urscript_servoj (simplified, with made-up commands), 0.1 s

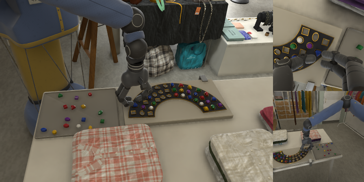R joints 114 12 -127 90 -59 24 -81, 832 -13 25, -1 0 -100, -39 -92 0, 14, tips 0 -19 159, 15 18 160, -15 17 160. Torso joints 521. Base. Camera 1339 -530 725, -52 54 -66, 70 71 3
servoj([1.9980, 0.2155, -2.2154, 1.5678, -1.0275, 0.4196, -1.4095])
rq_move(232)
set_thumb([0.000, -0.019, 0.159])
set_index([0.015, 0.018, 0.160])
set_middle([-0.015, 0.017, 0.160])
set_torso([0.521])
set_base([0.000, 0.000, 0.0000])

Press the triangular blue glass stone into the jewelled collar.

servoj([1.9959, 0.2143, -2.2163, 1.5650, -1.0265, 0.4188, -1.4107])
rq_move(250)
set_thumb([0.000, -0.013, 0.159])
set_index([0.015, 0.013, 0.160])
set_middle([-0.015, 0.011, 0.161])
